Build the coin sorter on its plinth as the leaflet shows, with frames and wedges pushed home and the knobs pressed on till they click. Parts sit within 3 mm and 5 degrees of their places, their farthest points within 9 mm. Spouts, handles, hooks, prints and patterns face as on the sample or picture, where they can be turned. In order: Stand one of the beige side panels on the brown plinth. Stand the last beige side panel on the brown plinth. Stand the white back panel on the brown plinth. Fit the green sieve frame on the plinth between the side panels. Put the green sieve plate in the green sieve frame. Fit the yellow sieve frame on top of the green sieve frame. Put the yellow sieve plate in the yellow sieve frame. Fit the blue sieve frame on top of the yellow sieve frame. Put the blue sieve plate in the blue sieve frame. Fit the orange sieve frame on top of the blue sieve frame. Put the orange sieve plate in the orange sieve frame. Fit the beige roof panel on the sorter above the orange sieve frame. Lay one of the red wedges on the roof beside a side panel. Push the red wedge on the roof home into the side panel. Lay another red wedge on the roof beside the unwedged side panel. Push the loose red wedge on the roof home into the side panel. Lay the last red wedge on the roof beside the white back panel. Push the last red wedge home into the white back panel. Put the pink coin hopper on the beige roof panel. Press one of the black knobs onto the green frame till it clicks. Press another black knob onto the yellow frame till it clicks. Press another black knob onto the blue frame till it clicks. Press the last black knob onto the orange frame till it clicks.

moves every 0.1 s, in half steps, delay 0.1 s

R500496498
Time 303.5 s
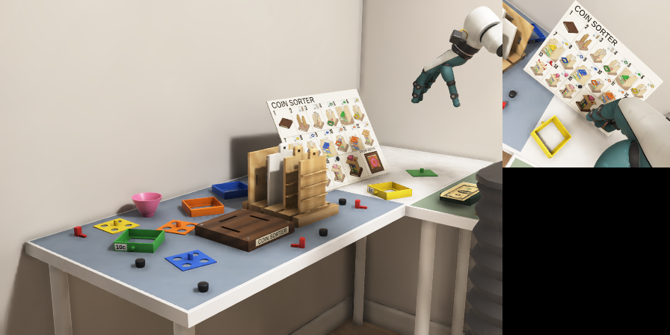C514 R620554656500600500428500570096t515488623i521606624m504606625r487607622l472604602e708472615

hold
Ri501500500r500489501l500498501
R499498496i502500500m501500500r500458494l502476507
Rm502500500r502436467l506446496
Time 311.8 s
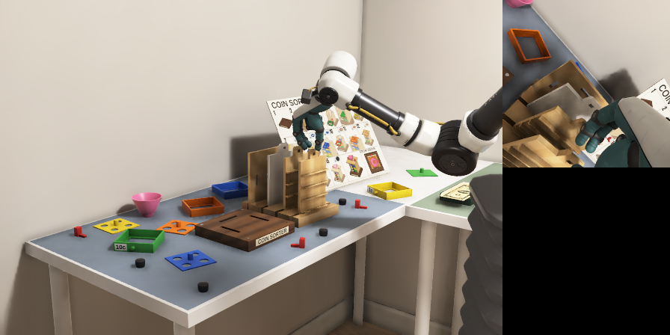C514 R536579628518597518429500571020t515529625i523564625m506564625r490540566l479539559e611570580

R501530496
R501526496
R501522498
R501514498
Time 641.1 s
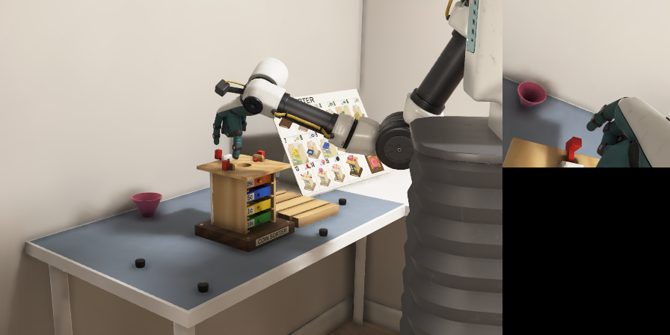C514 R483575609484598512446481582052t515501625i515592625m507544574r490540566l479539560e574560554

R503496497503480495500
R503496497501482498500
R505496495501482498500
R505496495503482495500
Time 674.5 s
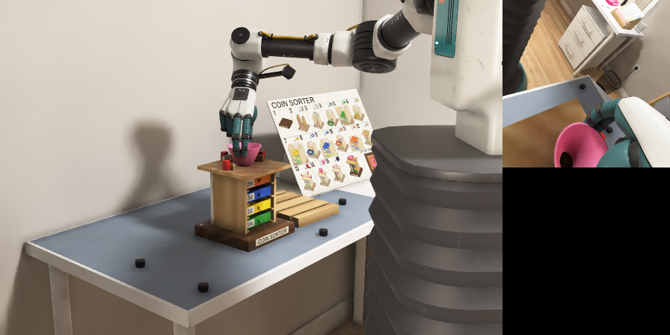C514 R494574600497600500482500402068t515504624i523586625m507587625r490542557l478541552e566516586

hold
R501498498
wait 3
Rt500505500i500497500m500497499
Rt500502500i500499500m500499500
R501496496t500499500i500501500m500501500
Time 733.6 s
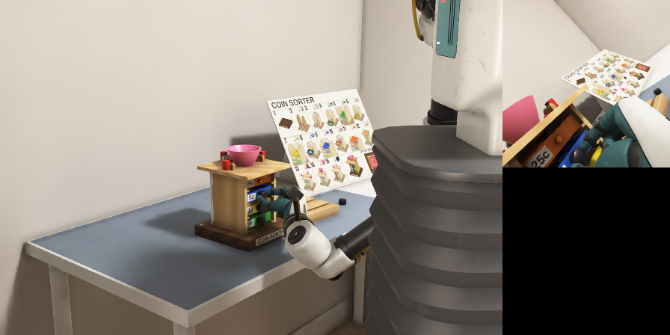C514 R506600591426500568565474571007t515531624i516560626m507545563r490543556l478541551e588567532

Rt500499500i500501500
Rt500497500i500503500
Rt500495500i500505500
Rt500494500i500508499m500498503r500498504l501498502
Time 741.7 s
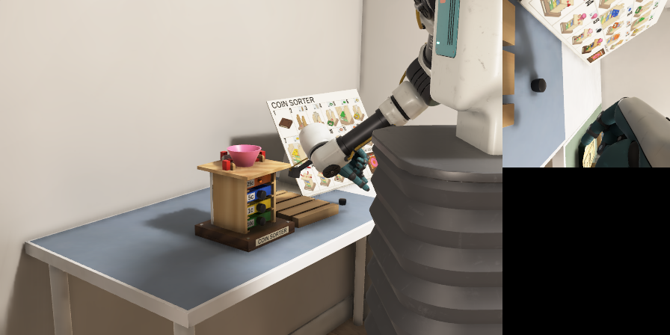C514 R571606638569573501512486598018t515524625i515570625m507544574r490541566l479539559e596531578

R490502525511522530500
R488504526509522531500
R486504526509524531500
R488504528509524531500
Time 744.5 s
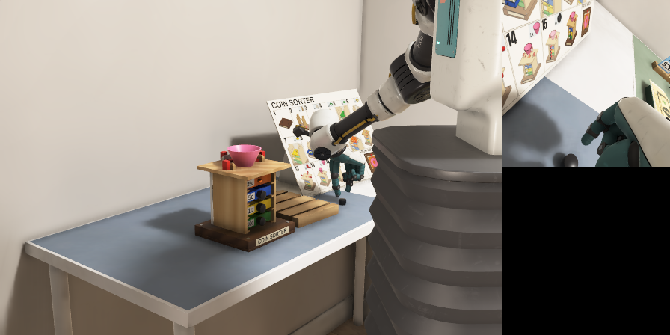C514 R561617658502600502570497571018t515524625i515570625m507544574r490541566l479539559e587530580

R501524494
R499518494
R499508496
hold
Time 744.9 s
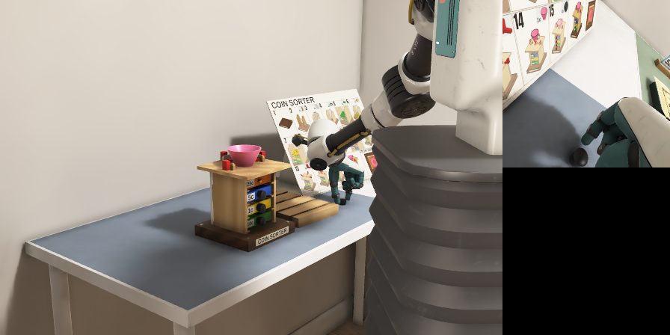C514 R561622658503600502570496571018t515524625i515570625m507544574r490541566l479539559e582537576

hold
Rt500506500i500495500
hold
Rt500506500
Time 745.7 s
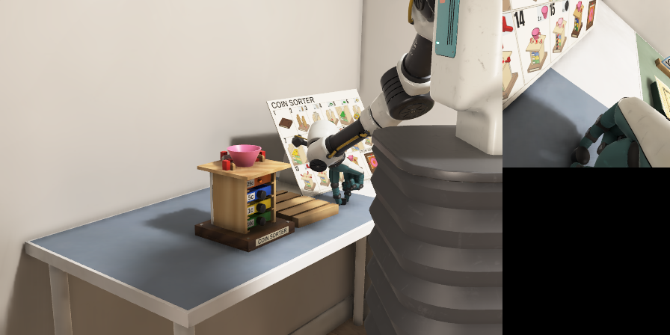C514 R561622658503600503570496571008t515531625i515564626m507544574r490541566l479539559e580538575

Rt500506498i501494498m500500497r500500497l500500498
Rt500508498i501493498
Rm500500497r500500497l500500497
Rm500500497r500500497
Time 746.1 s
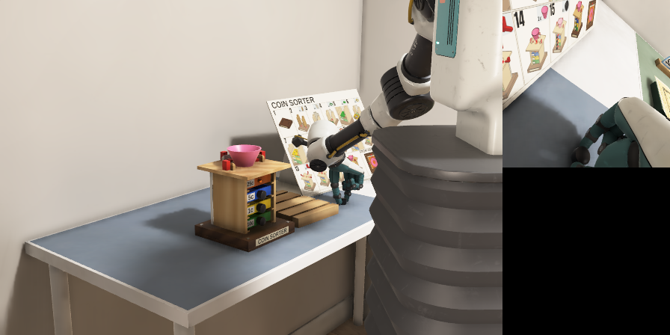C514 R561622658503600503570496571007t515532625i515563625m507544572r490541564l479540557e580538575

Rm500500497l501501498
Rm500500497r500500497l501501498
hold
Rm500500498r500501498l500500499
hold
R500492492
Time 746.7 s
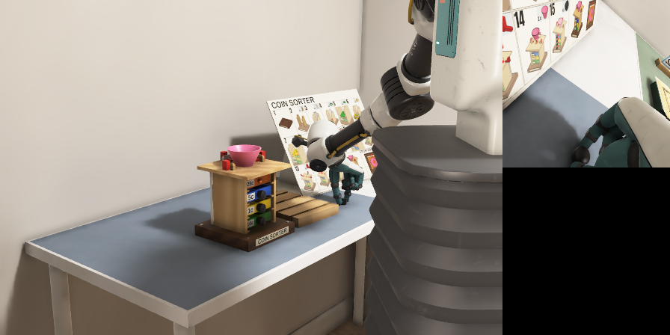C514 R561622658503600503570496571007t515532625i515564625m507544567r490541560l479540554e581538575

R500490492
hold
hold
hold
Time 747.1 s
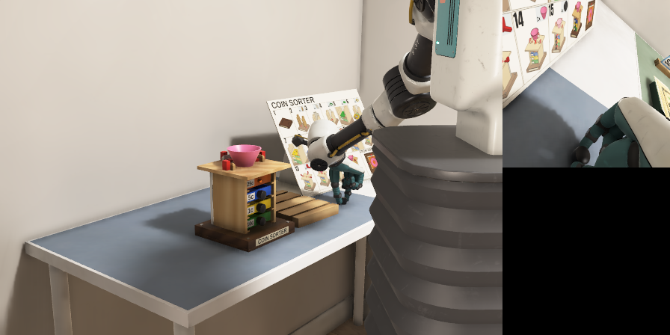C514 R561622657503600503570496571007t515532625i515564625m507544567r490541559l479540554e582537576

R501478496
R501460494
R501446494500498498500
R502448491499496494500
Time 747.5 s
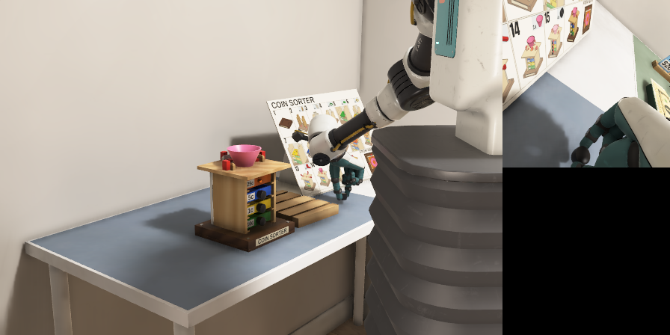C514 R561617657504600503570495571007t515532625i515564625m507544567r490541559l479540554e586533578

R505462486497492488500
R507480480494488483500
R510490473492482475500
R511490471491480471500
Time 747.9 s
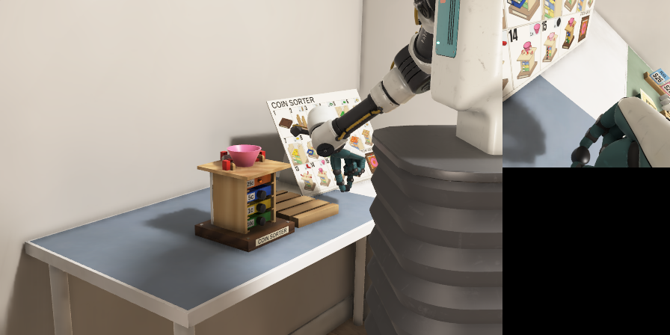C514 R563612654513599501564491576007t515532625i515564625m507544567r490541559l479540554e590525583

R515492468491478469500
R515492468491478469500
R515494468490478467500
R513494468490478467500
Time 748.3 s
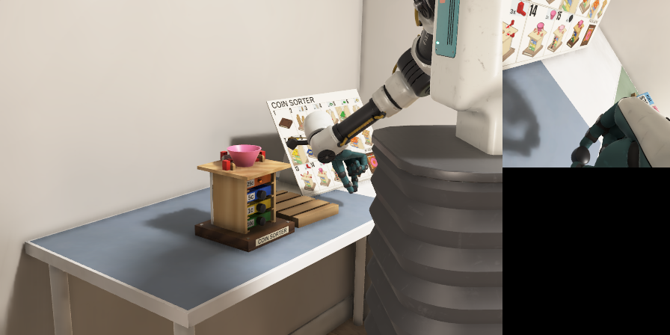C514 R566611648534594498549484586007t515532625i515564625m507544567r490541559l479540554e592526581

R513494468491478469500
R515494468491476469500
R515494470488478468500
R513494470488478468500
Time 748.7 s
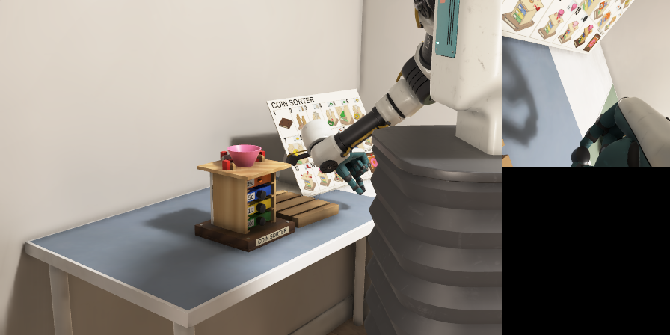C514 R570610643554584499530482594007t515532625i515564625m507544567r490541559l479540554e594530579

R510492473486480468500
R510492475486480468500
R510492475484482469500
R510492475484482469500
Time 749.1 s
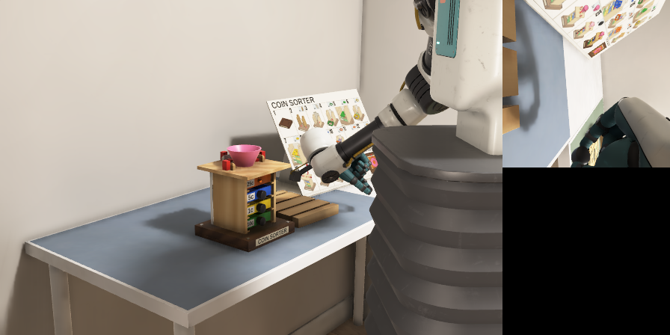C514 R573609638572570500513486598007t515532625i515564625m507544567r490541559l479540554e595535576

R509492477484482469500
R511492477484482469500
R511492477484482467500
R511492477484480467500
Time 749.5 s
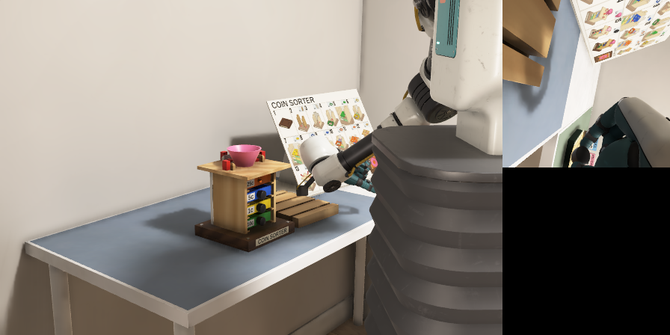C514 R576607633585552503498497600007t515532625i515564625m507544567r490541559l479540554e596539572

R510494475484482469500
R510494475484482469500
R507492476484482469500
R503490479484484467500
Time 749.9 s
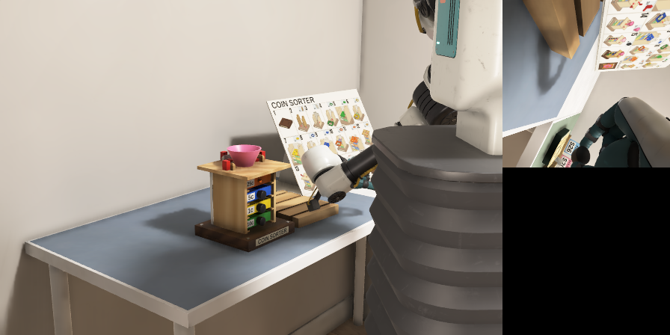C514 R579606629594533511485510598007t515532625i515564625m507544567r490541559l479540554e597543568

R501492479484484467500
R497492480484484467500
R497490480486486466500
R497490480486486466500
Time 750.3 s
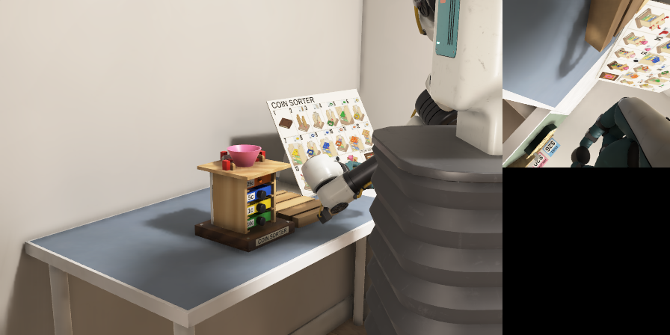C514 R579604626597512519478525594007t515532625i515564625m507544567r490541559l479540554e598547564

R497490480484486467500
R497490480484486467500
R497490480484486467500
R499490478483484465500
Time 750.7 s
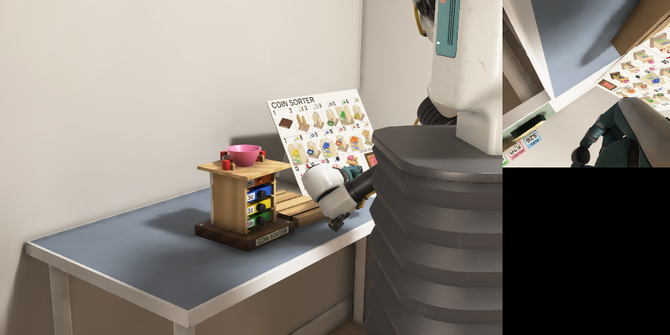C514 R579602622596492528477541588007t515532625i515564625m507544567r490541559l479540554e598550560

R495488479483486465500
R492490477486488466500
R485490479486488466500
R482490478487488464500
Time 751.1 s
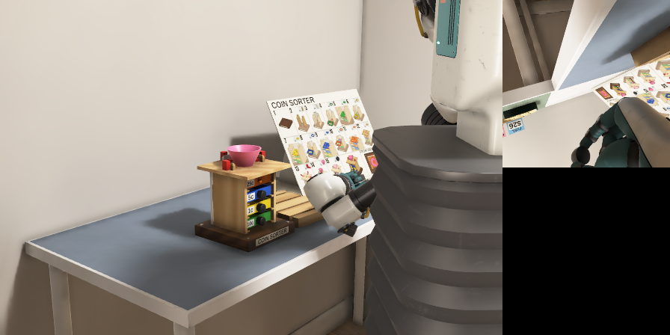C514 R577599619588474540480556581007t515532625i515564625m507544567r490541559l479540554e599553556

R480488478487488464500
R480490476487488464500
R480488478487488464500
R480488476487490464500
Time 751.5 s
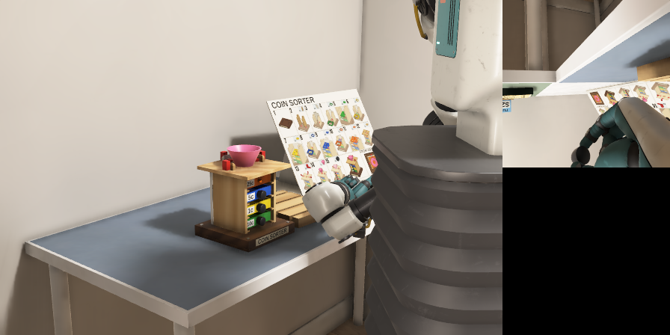C514 R573597615575457550489567573007t515532625i515564625m507544567r490541559l479540554e598557551

R480488478487490464500
R480488476487490464500
R480488476487488462500
R477488475487488462500
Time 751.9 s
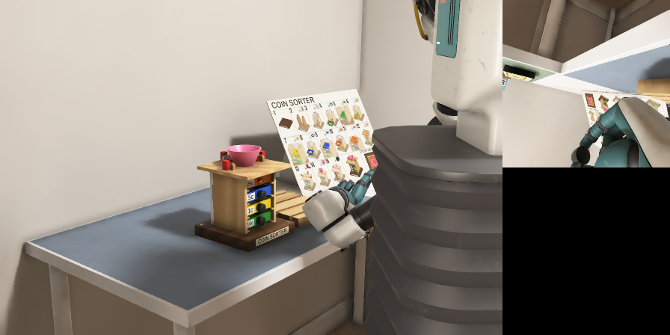C514 R569595611558445560502575566007t515532625i515564625m507544567r490541559l479540554e598559547

R474490475489490464500
R469490474491492463500
R467490473491492463500
R466490471491492463500
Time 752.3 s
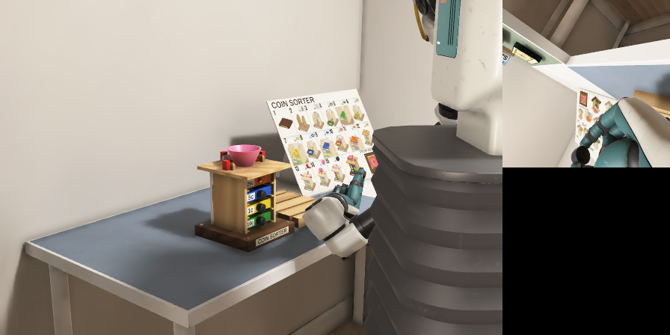C514 R563593606538437568518577561007t515532625i515564625m507544567r490541559l479540554e598561542

R466490471491490463500
R467488473493490461500
R469488473493490461500
R467488473493492461500
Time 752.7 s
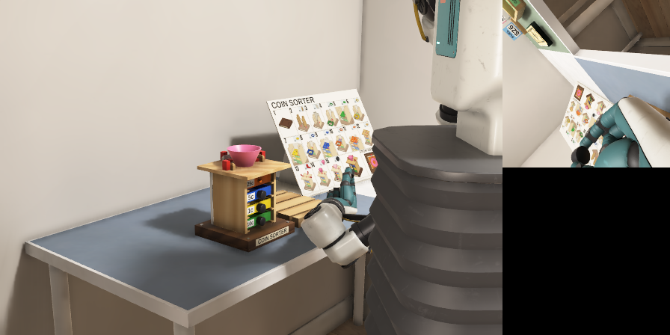C514 R555591601516435574535574558007t515532625i515564625m507544567r490541559l479540554e598563538

R467490473491492461500
R465490473493492463500
R465492473493492463500
R464492472495492462500
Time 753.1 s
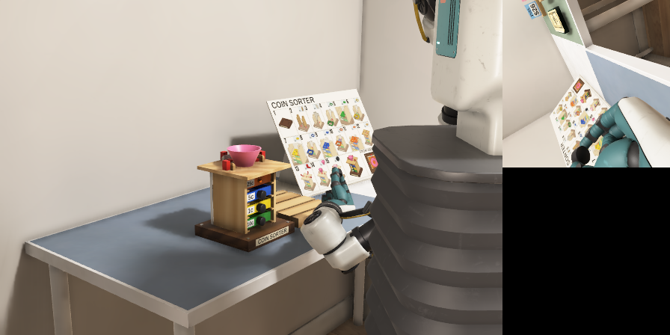C514 R547590596492439578552565556007t515532625i515564625m507544567r490541559l479540554e598565533

R462492472495490460500
R462492472495490460500
R463492474495492462500
R463490474495492462500
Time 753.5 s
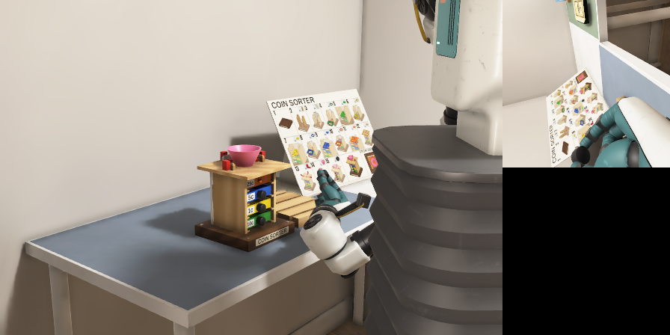C514 R539589591473446580563553557007t515532625i515564625m507544567r490541559l479540554e598565531

R463492474495490462500
R463492474495490460500
R464492478497490462500
R465494482495488462500
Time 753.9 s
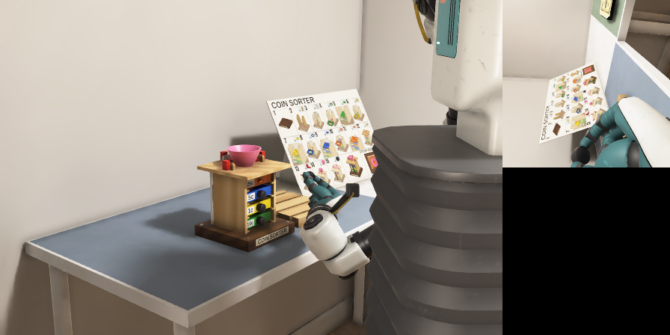C514 R530588586453460579572534560007t515532625i515564625m507544567r490541559l479540554e600566527

R468496485495486462500
R470496487495486462500
R471496489495486464500
R471496491495486464500
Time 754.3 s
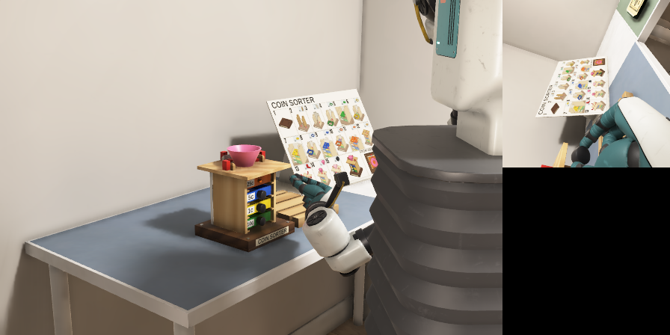C514 R524589583439476575573519565007t515532625i515564625m507544567r490541559l479540554e602565527

R480496493499492478500
hold
R497498497500500498500
hold
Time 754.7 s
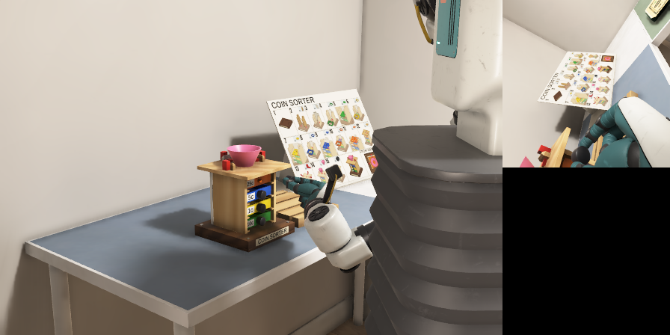C514 R521589582433485573572511569007t515532625i515564625m507544567r490541559l479540554e603565527

hold
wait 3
R498500500
R497500503
R496500501
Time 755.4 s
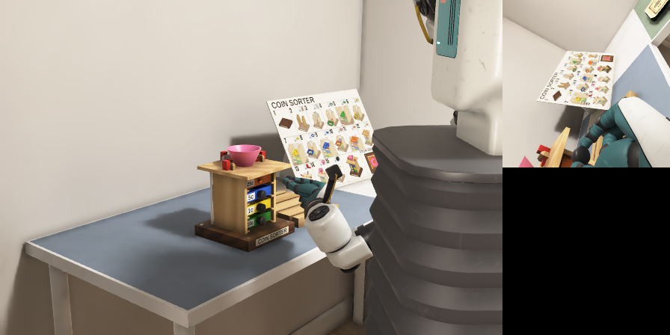C514 R521589582433486573572511569007t515532625i515564625m507544567r490541559l479540554e603565527

hold
hold
hold
R488496495499494486500
R476496493498490474500
